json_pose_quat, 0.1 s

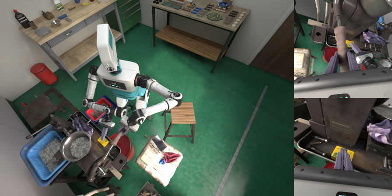R 551 1 59, 80 -7 -59, -9 -100 0, 1. L 491 189 228, 38 -52 -77, -17 -85 49, 30. Base. Camera 673 532 1175, -47 -22 -85, -32 95 -7
{"right": {"position": [0.551, 0.001, 0.059], "rotation": [0.021, 0.890, -0.041, 0.453], "gripper": 0.001}, "left": {"position": [0.491, 0.189, 0.228], "rotation": [0.270, 0.939, -0.028, 0.210], "gripper": 0.030}, "base": [0.000, 0.000, 0.000]}

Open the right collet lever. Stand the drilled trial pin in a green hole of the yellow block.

{"right": {"position": [0.551, 0.000, 0.057], "rotation": [0.021, 0.891, -0.041, 0.452], "gripper": 0.000}, "left": {"position": [0.491, 0.186, 0.228], "rotation": [0.270, 0.940, -0.023, 0.207], "gripper": 0.020}}
